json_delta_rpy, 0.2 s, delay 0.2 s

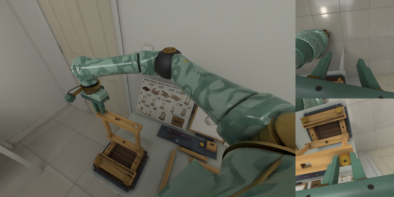R 530 -81 356, 0 1 -100, 88 48 0, 24. L 354 402 368, -1 0 -100, 98 18 -1, 54. Base. Head -35 42. Camera 98 -48 766, 61 -43 -67, -57 -82 0

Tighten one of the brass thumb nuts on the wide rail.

{"right": {"grip": 0.33}}
